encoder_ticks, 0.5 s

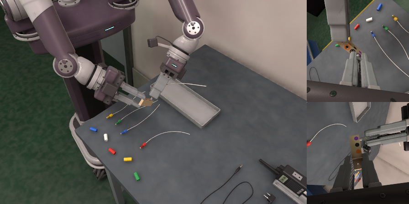R joints -4 -3 78 73 112 40 -87, 516 -23 176, 57 64 -52, -11 69 72, 19. L joints 0 12 71 49 -123 -55 -170, 511 39 163, 13 -69 -72, -69 46 -56, 8. Torso joints 765. Camera 930 -256 720, -53 37 -76, 56 83 1
2002,2016,2934,2875,3321,2503,1057,19,2053,2188,2852,2600,644,1417,113,8,765

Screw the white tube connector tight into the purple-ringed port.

2001,2015,2933,2876,3321,2500,1058,0,2053,2188,2847,2609,645,1422,147,20,765
